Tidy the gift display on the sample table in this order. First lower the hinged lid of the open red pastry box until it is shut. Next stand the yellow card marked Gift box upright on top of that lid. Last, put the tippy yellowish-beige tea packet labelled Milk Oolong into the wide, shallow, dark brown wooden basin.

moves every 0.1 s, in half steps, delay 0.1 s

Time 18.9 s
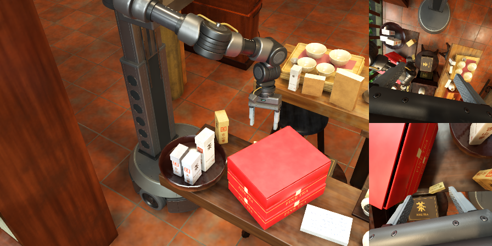C544 R558762509496595469409509541079e512664511 L541631573500600500558500581110e537553644

R497576498498478516500
R498556499497484510500
R498530499499492504500
hold
hold
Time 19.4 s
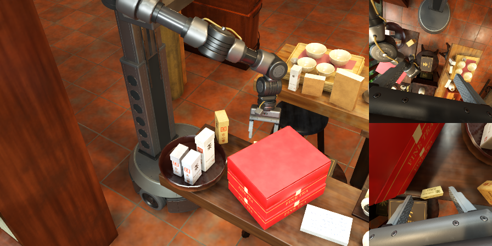C544 R558777509490594468404499527079e516677527 L541631573500600500558500581110e537553644

hold
R500504500 L500504500
R502516501e502514504 L500518500e503514500
R502534501e502532504 L499534502e501532498
R500548500e499548504 L500548500e501544498
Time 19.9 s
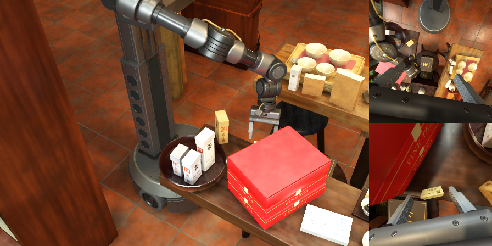C544 R558780509490594468404500527079e516678528 L541634573500600500558500581110e538554643

R500552500e500552507 L501550498e503544500
R500550500e501548506 L500548500e503544500
R498538499e501538496 L499538502e498542503
R500520500e499524487 L499522502e493532503
hold
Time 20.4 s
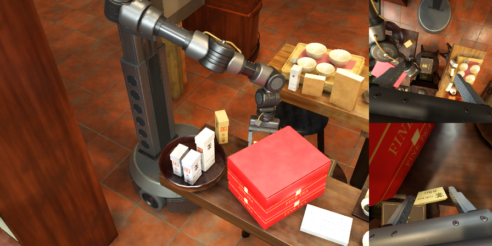C544 R558792509490594468404499527079e516691528 L541646573500600500558500581110e538567644

hold
hold
R499502502
hold
R500500500500500500478 L500500500
